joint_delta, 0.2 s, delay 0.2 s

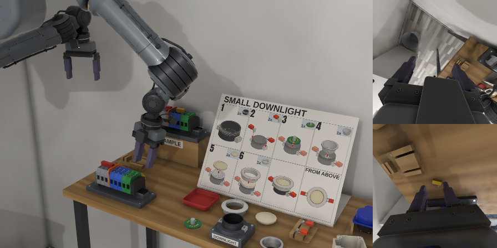R joints -18 48 -12 102 -67 -34 -65, 248 -334 59, -3 21 -98, -42 -89 -18, 41. L joints 24 -11 -40 88 19 -114 24, 460 -54 268, 0 0 -100, 0 -100 0, 94. Torso joints 612. Base. Camera -1054 -744 707, 91 19 -36, 20 -98 0

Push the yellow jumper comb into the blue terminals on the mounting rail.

R582479435438443452757500 L499500500500500501500500 B500500500
